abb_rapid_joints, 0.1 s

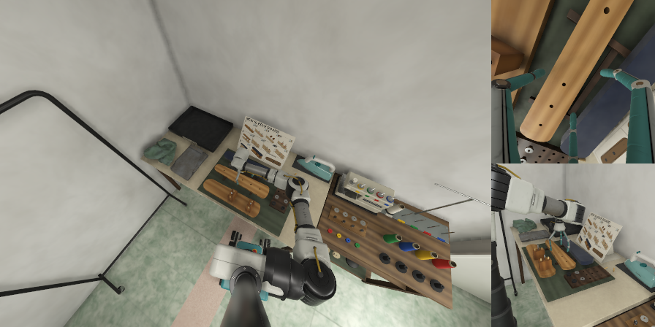R joints 69 -1 -95 74 71 -80 94, 551 158 872, 0 0 -100, 96 -28 0, 128, tips 0 -71 199, 60 35 200, -61 35 199. Torso joints 484. Base. Camera 43 13 1992, 48 11 -87, 23 -97 0
MoveAbsJ [69.3,-1.1,-95.1,74.1,70.7,-80.0,94.2], vmax, fine, tool0;
g_MoveTo 127.6;
Set_thumb [0.0,-70.6,199.0];
Set_index [60.4,35.0,199.6];
Set_middle [-60.6,35.3,199.4];
Set_torso [484.2];
Set_base [0.0,0.0,0.0];

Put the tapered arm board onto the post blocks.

MoveAbsJ [68.8,-1.3,-96.0,73.3,70.5,-78.9,94.0], vmax, fine, tool0;
g_MoveTo 128.1;
Set_thumb [0.0,-70.9,199.0];
Set_index [60.7,35.3,199.6];
Set_middle [-61.2,35.8,199.2];
Set_base [-0.1,0.0,0.0];
